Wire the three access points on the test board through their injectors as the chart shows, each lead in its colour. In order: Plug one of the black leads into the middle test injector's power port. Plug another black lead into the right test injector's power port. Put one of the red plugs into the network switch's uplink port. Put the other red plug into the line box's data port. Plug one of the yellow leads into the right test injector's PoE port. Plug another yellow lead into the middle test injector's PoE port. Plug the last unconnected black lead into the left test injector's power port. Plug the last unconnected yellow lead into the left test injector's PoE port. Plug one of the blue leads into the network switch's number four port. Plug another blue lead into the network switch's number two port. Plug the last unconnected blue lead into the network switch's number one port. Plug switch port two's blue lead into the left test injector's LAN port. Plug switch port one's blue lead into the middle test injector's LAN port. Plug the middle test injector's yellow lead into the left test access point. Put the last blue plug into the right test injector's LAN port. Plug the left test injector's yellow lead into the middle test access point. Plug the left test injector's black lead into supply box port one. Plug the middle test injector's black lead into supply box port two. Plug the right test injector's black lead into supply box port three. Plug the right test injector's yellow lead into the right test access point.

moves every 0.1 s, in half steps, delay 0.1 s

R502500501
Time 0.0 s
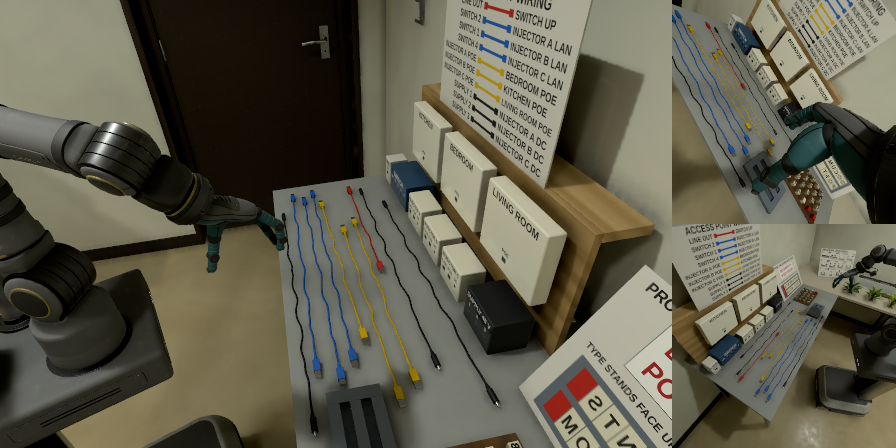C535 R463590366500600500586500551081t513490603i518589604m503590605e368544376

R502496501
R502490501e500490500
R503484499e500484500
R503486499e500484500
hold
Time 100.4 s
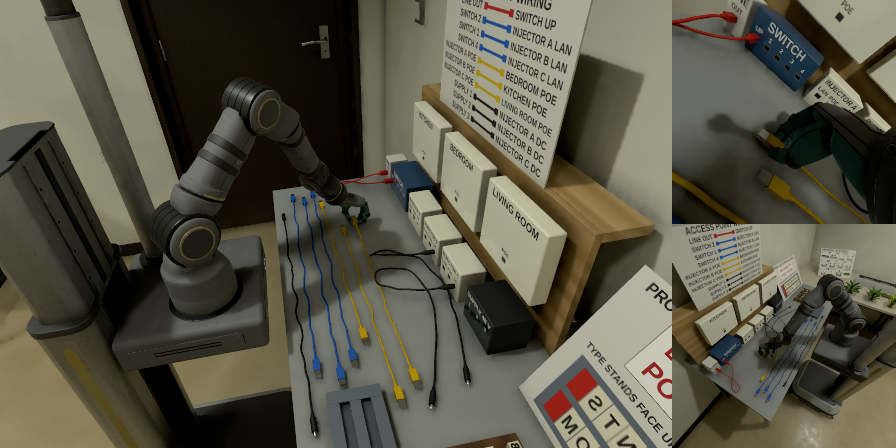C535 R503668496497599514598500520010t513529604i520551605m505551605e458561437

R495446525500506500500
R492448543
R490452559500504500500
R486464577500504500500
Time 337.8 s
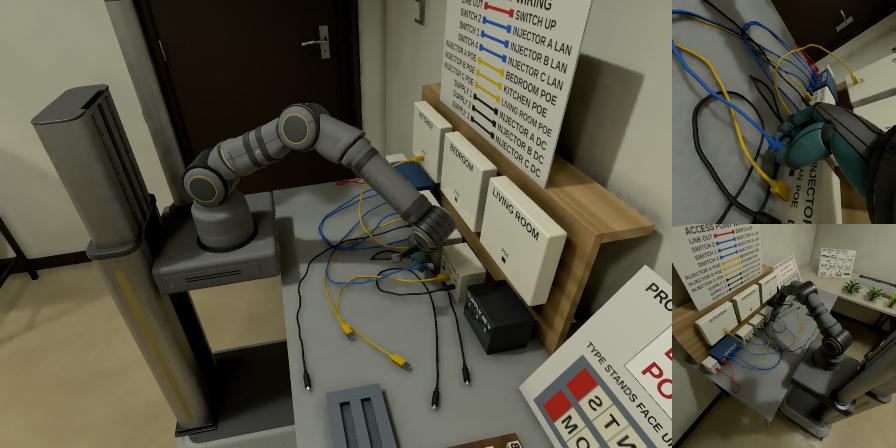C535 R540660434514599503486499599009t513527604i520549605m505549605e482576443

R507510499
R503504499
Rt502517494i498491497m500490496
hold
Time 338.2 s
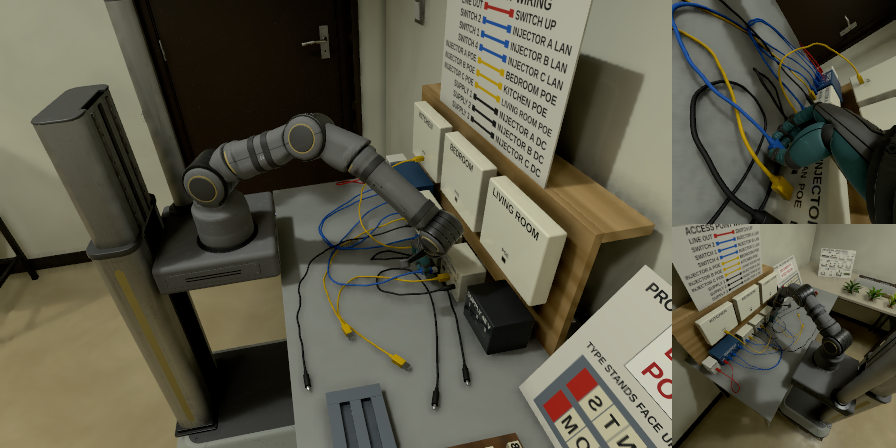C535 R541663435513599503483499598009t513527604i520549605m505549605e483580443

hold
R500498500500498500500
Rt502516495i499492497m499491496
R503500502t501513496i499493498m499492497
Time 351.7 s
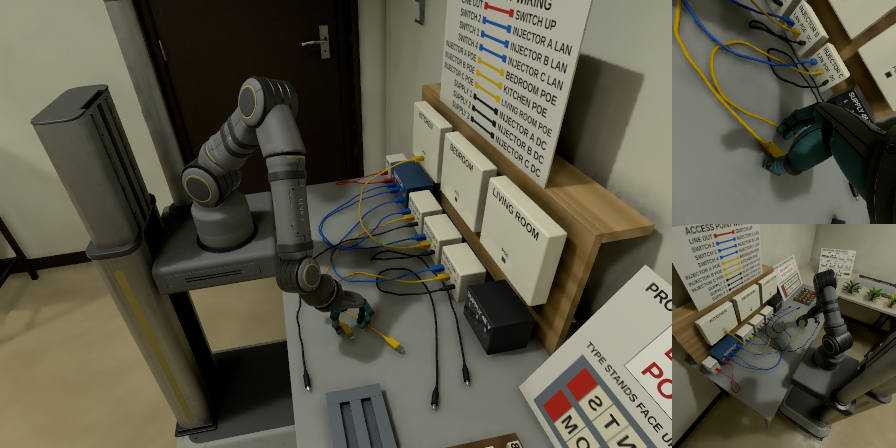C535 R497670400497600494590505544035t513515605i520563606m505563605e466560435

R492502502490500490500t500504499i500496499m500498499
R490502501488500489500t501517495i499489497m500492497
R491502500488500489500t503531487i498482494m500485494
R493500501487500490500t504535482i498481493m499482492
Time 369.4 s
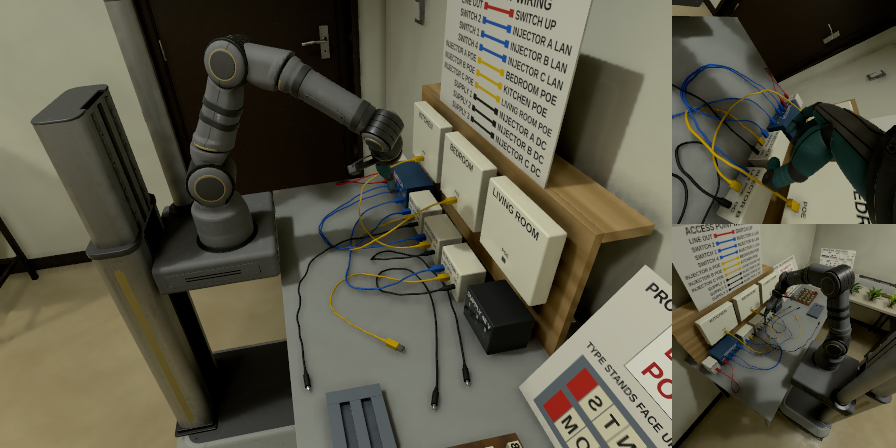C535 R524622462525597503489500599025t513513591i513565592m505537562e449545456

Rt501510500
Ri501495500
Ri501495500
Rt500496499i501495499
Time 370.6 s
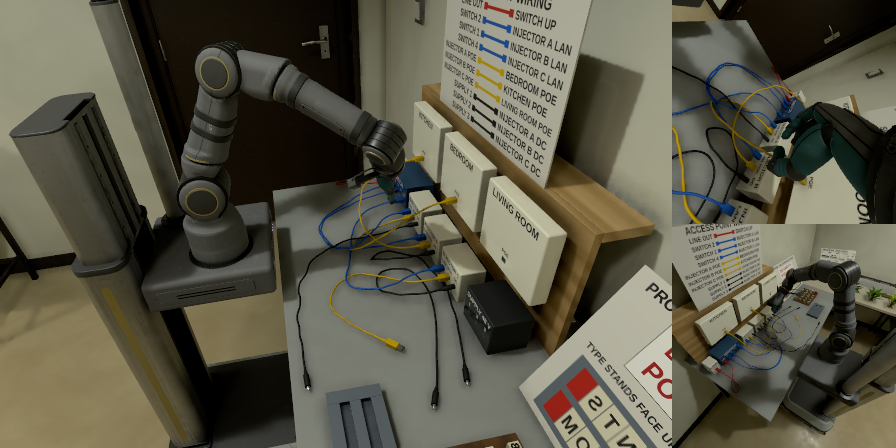C535 R523622446525597503489500599003t515527589i516549589m505537561e449545442

Rm500500501 B487442499
B486438499
B485433499
B484430499
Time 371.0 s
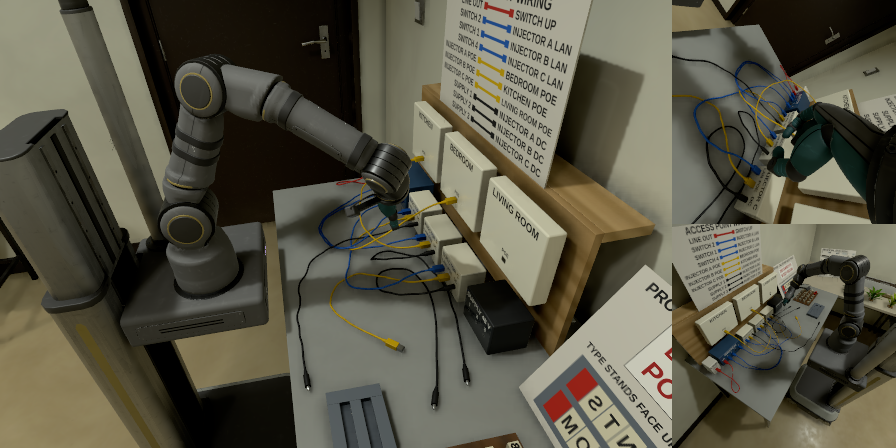C535 R522622421525597503490499599008t515525591i515554592m505537562e448545418

B484428499
B484427499
B483426499
B483425499
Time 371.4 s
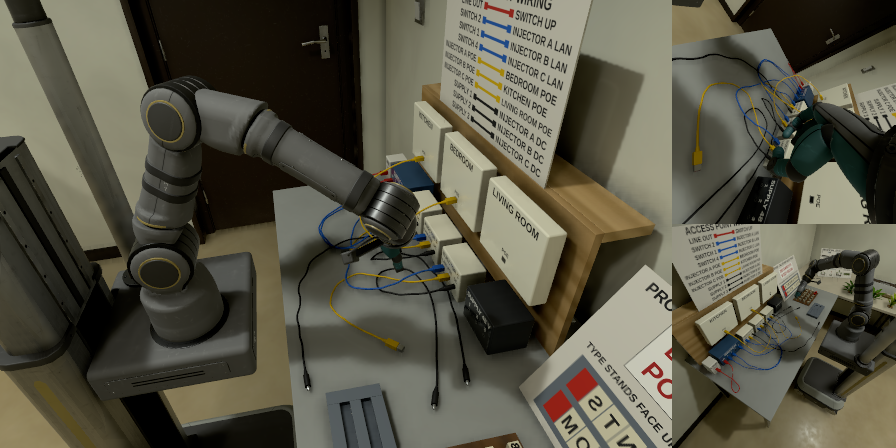C535 R521622390525597503490499599009t515524591i515554592m505537562e446545388

B483426498
B484429498
B485432499
B486436499
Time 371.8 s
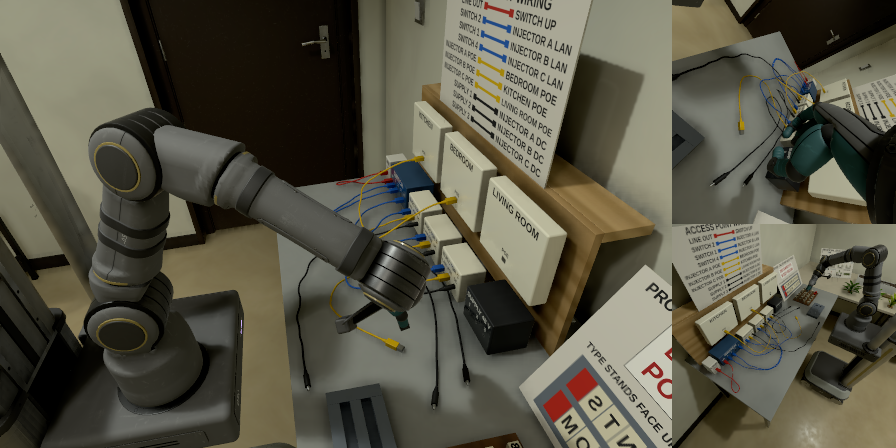C535 R519622359525597503490499600009t515524591i515554592m505537562e444545357

B487440499
B488445499
B489451499
B490458499
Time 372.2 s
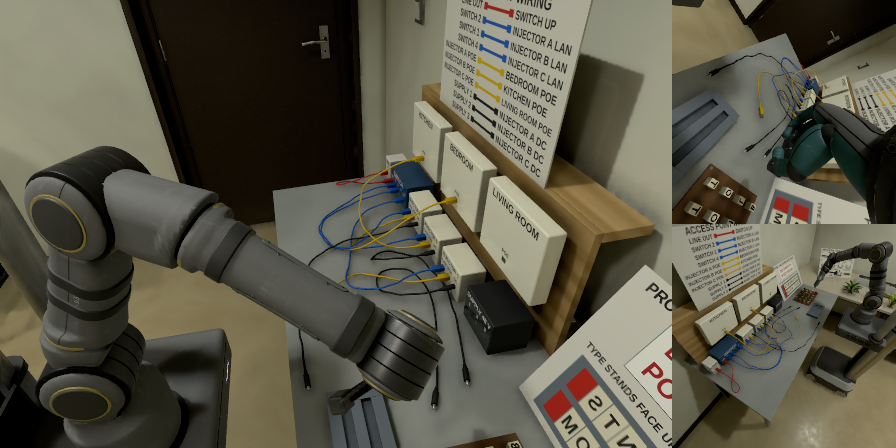C535 R517622334525597503491499600009t514524591i515554592m505537562e443545332

B492465500
B494472500
B495480500
B497488500
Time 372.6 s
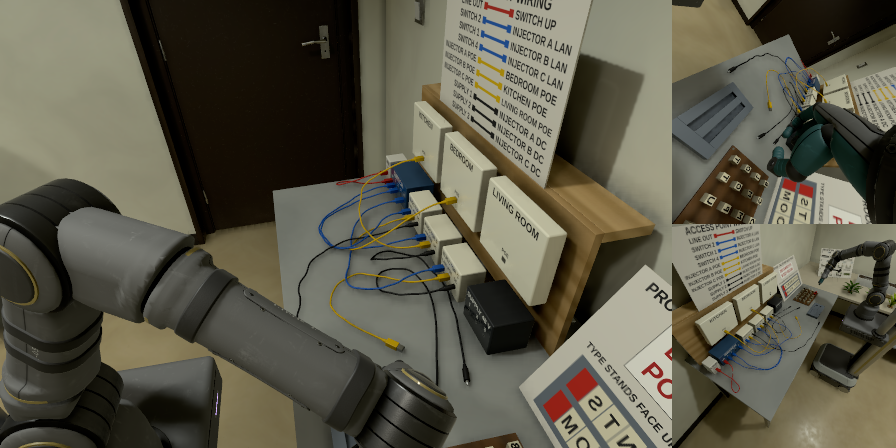C535 R517622320525597503491499600009t514524591i515554592m505537562e442545316

hold
hold
hold
hold
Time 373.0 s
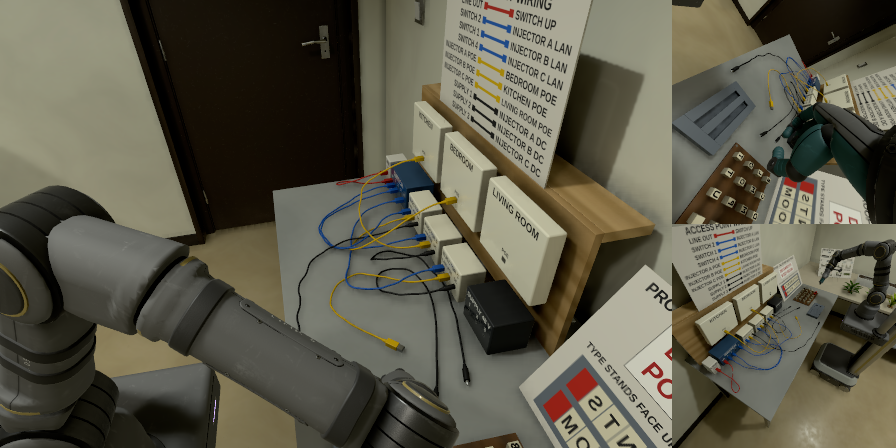C535 R516622318525597503491499600009t515524591i515554592m505537562e442545313

hold
hold
R504504509500502500500
R510510526502510501500
R517520551503518502500
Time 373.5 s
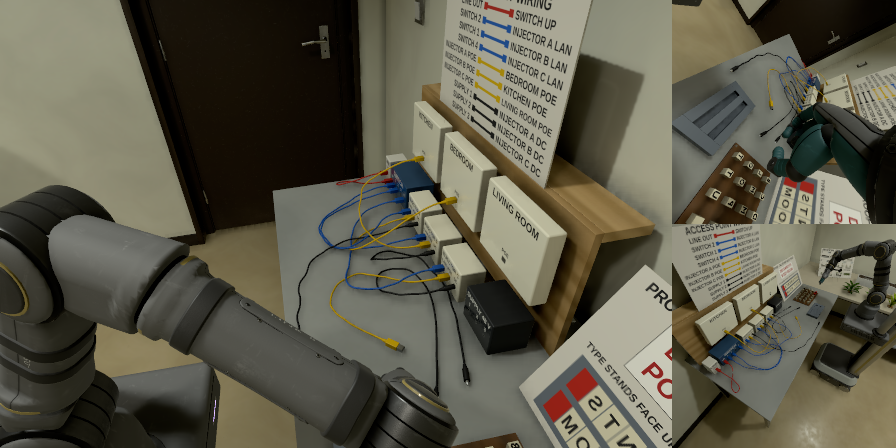C535 R517622319525597503491499600009t514524591i515554592m505537562e442545313

R521530576505528503500
R521540601506538506500e498500512
R515548621508548509500e497500514
R502554634511558513500e496500516
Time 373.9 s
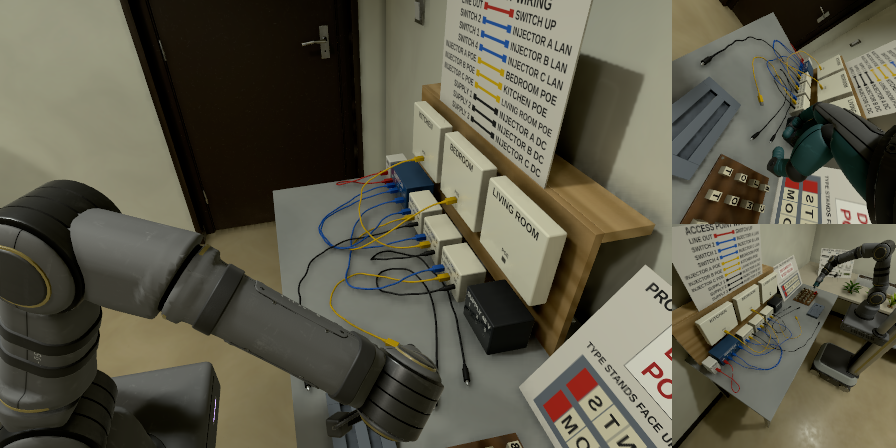C535 R520628334522597501510496599009t514524591i515554592m505537562e442546316

R487558642512564516500e494498522
R464562641510572519500e493498524
R443564631509576521500e490498526
R421566612504578521500e488500525
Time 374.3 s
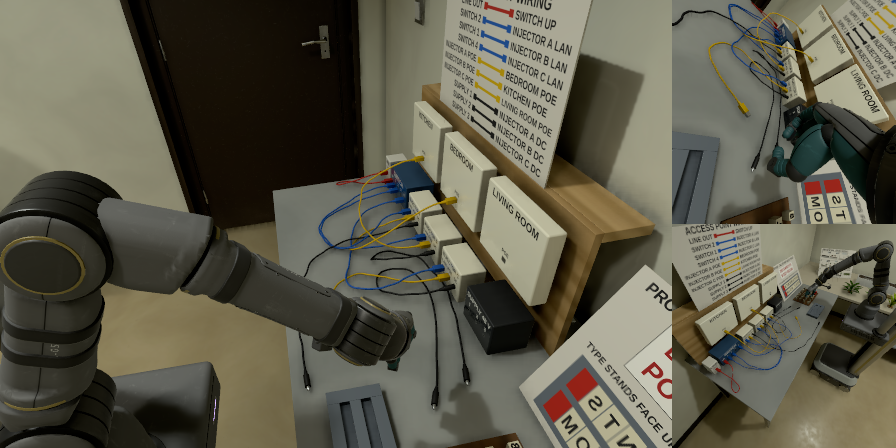C535 R517639359512599500549494587009t514524591i515554592m505537562e442546319

R404564588501578519500e486500524
R395558560497576514500e485498523
R390550532492570509500e485498522
R394540509491564504500e485498519
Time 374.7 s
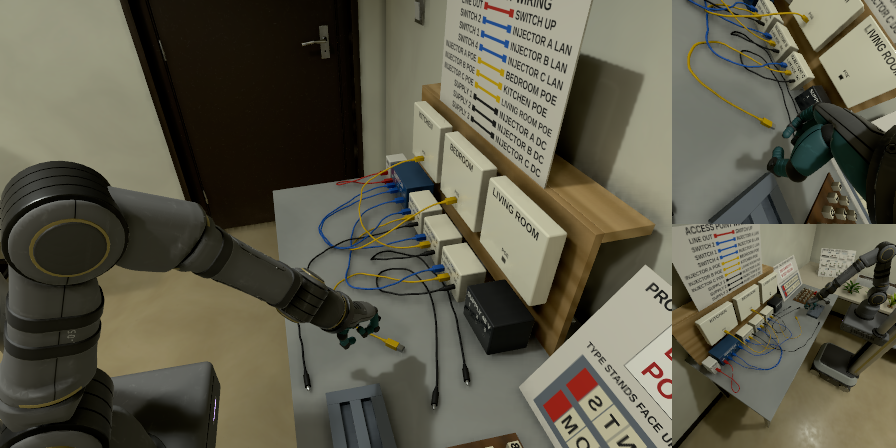C535 R500651374500600498585501553009t514524591i515554592m505537562e440545324

R402532491489556499500e487500515
R418522479487546495500e488500514
R434512474488536493500e491500511
R454506476491526492500
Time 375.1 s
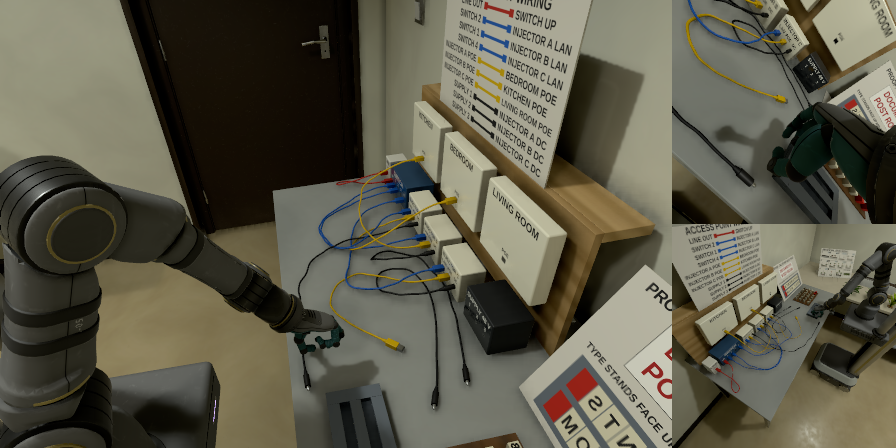C535 R482656373499600491598502522009t514524591i515554592m505537562e437545327

R470502483494516494500
R487502490
hold
R501500498
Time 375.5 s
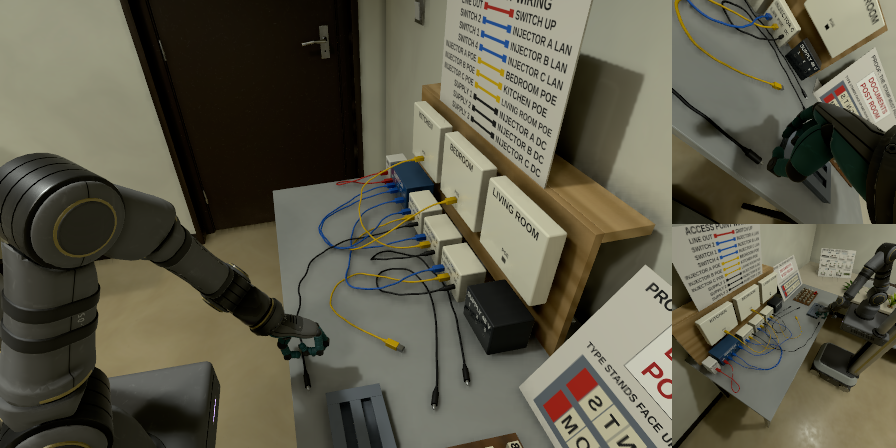C535 R477657370502599488599500512009t514524591i515554592m505537562e436545328

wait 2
R501504498
R501512498500498500500
R498526499500494500500
R497538498500490500500
R495548497500488500500
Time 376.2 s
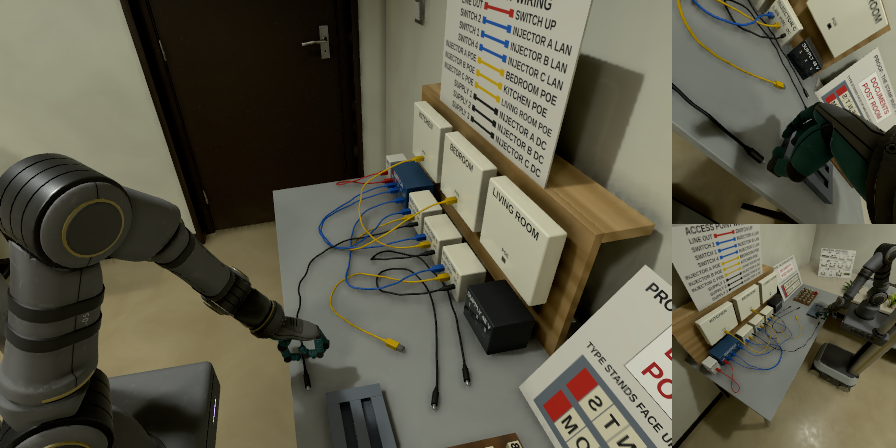C535 R477659370502599488599500514009t514524591i515554592m505537562e438546329

R495550497500488500500
R495546497
R497540496502494501500
R499532497
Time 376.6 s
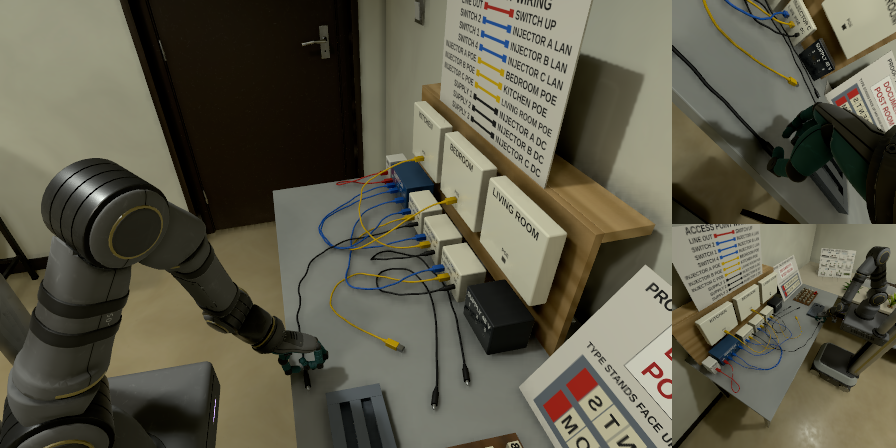C535 R476668370503599487598500521009t514524591i515554592m505537562e444550334

R501526498
R501518498
R501510498
hold
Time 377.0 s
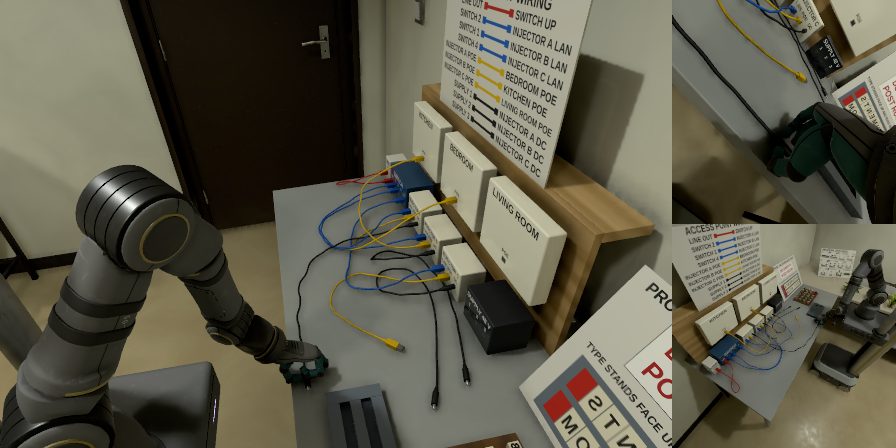C535 R476673370502599488598500522009t514524591i515554592m505537562e449554336

hold
hold
Rt500505500i500495500
hold
Ri501495500
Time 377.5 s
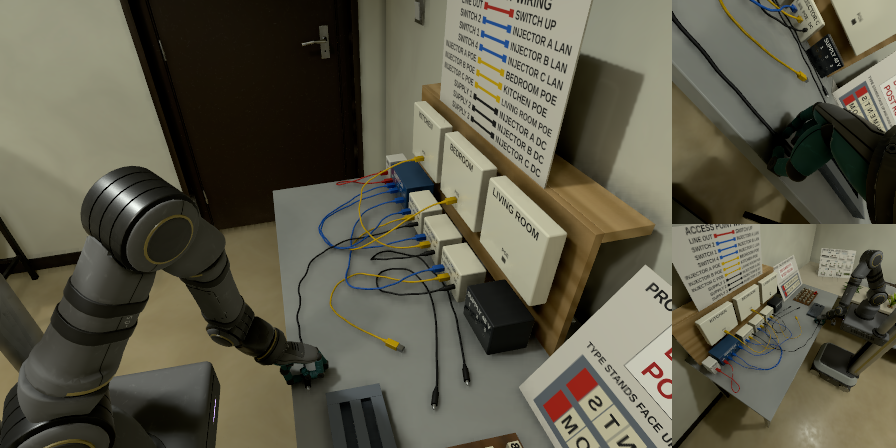C535 R476673370502599488598500522006t514526591i515552592m505537562e449554337

Ri501495500
Rt500498499i500499499
Rt500500498i500497498m500500499
Rt501503497i501496497m500500497
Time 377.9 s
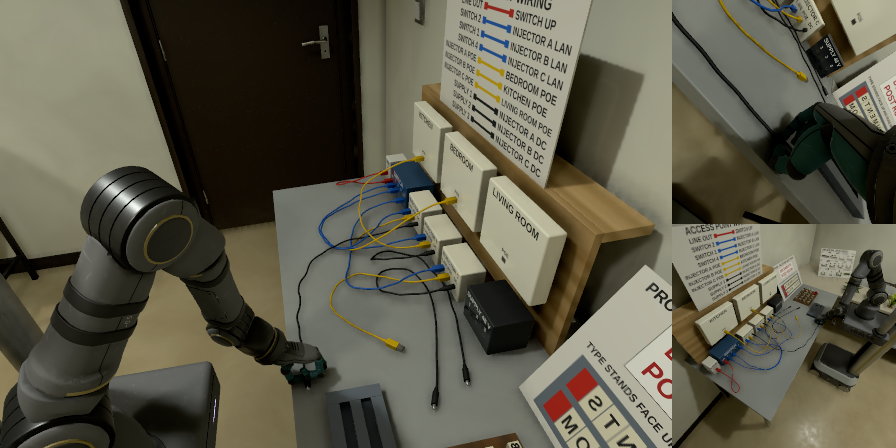C535 R476673370502599488598500522003t514527591i515549592m505537562e449554337

Rt501505498
Rt501506498i501495498m500500497
Rm500500497
hold
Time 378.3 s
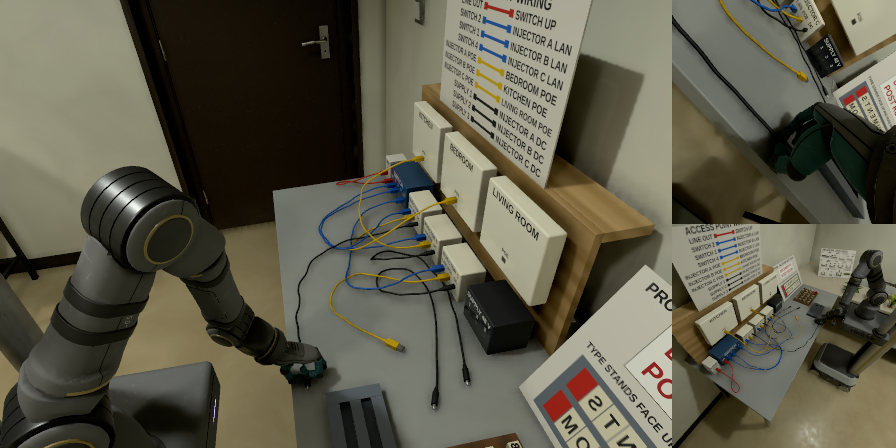C535 R476673370502599488598500522001t515529589i516548591m505537559e449554337

Ri501494498m500500497
hold
Rm500500498
Rm500500498
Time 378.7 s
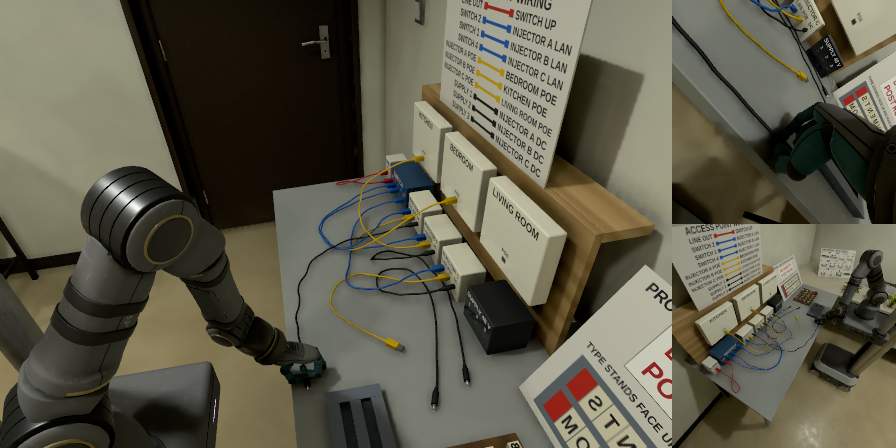C535 R476673370502599488598500522001t515529590i516548592m505537556e449554337

hold
R501494498
R501484498m500501498
R501472498
R500460500
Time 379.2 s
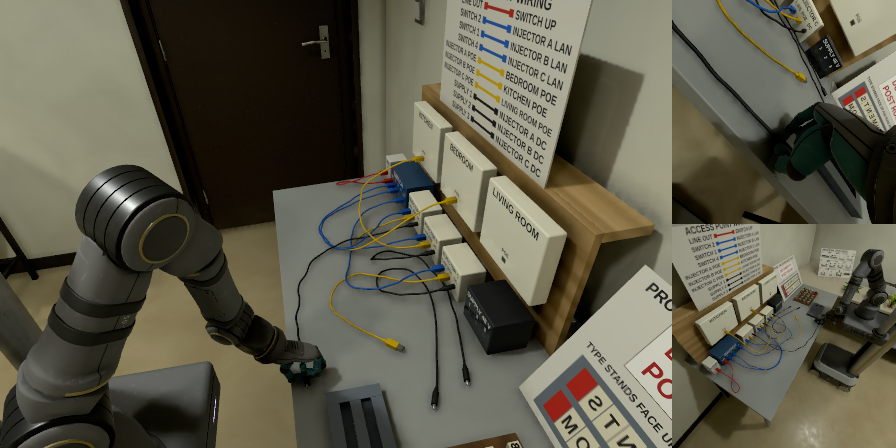C535 R476672370503599488598500522002t515529590i516548592m505537553e448553336

R500448500
R500438500
R501430498
R501432498
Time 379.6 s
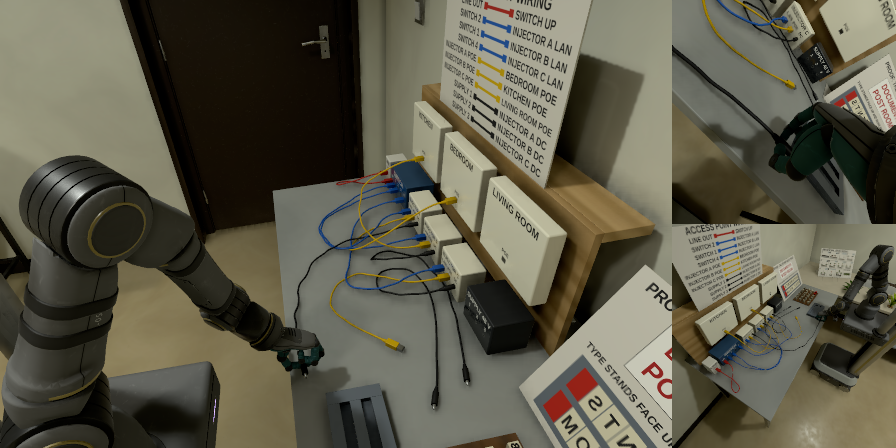C535 R476662370503599488598500522002t515529590i516548592m505538552e441548331

R501438498
R503452499
R503468499
R502482501
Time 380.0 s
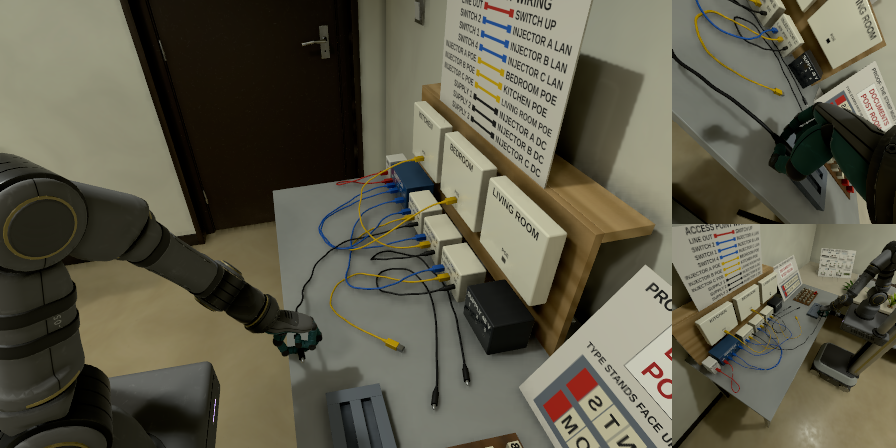C535 R476652370503599488598500522002t515529590i516548592m505538552e430542325

hold
hold
hold
hold
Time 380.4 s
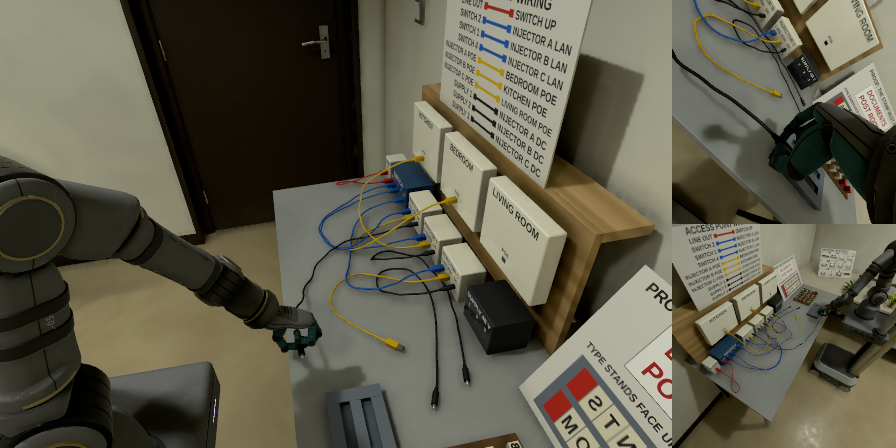C535 R476650370502599488598500522002t515529590i516548592m505538552e427542324

hold
R502500497
hold
hold
hold
